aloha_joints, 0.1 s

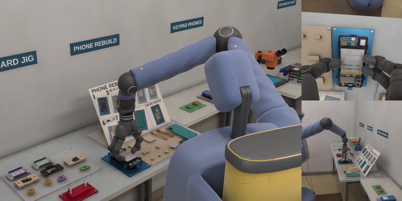R joints 118 8 -114 103 -65 22 72, 690 107 41, 0 0 -100, -37 93 0, 48, tips 0 -36 160, 15 35 162, -15 35 162. Torso joints 463. Base. Camera -699 554 935, 85 -34 -40, -37 -93 1
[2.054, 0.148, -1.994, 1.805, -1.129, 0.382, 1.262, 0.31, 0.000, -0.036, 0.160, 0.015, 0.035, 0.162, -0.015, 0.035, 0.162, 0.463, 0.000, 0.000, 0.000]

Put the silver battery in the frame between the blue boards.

[2.049, 0.150, -1.994, 1.806, -1.126, 0.380, 1.261, 0.22, 0.000, -0.030, 0.158, 0.015, 0.030, 0.160, -0.015, 0.030, 0.160, 0.463, 0.000, 0.000, 0.000]
